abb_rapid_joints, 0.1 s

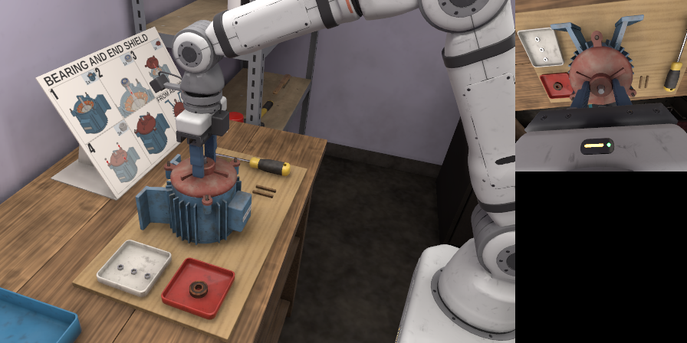R joints -9 23 93 0 64 2, 593 89 165, -1 0 -100, 14 -99 0, 42. Torso joints 395. Camera 227 622 602, 35 -74 -57, -89 -46 5
MoveAbsJ [-9.5,23.2,93.0,0.0,64.3,1.7], vmax, fine, tool0;
g_MoveTo 41.8;
Set_torso [395.1];

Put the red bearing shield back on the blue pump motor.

MoveAbsJ [-9.5,23.3,93.0,0.0,64.3,1.6], vmax, fine, tool0;
g_MoveTo 53.8;
